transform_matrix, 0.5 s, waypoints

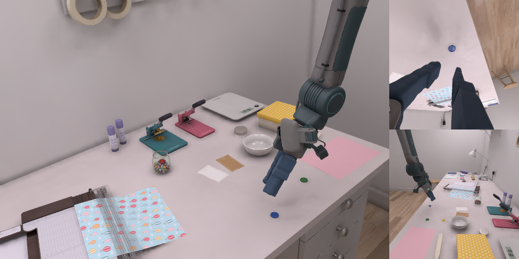R 372 466 83, 16 48 -86, -67 70 26, 30. Camera -76 1008 630, 71 -52 -47, -62 -78 -8
matrix: -0.730 -0.665 0.157 0.372 -0.534 0.698 0.478 0.466 -0.427 0.265 -0.864 0.083; gripper: 0.030

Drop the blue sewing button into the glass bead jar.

matrix: -0.900 -0.408 0.156 0.361 -0.331 0.870 0.364 0.459 -0.284 0.276 -0.918 0.046
